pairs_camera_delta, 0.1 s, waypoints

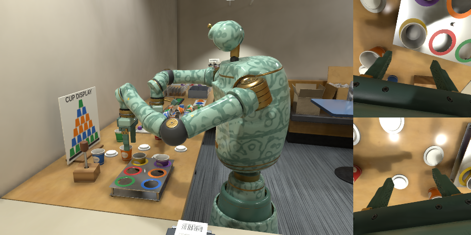R -91 53 1222, 0 96 26, 10 26 -96, 78. L -194 110 1052, 1 96 28, -13 28 -95, 78. Base. Camera 518, -1 -96 -28

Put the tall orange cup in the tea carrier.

R: position x=+24 y=-21 z=+60 rotation rx=+0.5 ry=+0.7 rz=-0.5 | L: position x=-33 y=-19 z=+94 rotation rx=+0.3 ry=-0.6 rz=+0.3 | base forward=+0 left=+0 turn_left=+0.0
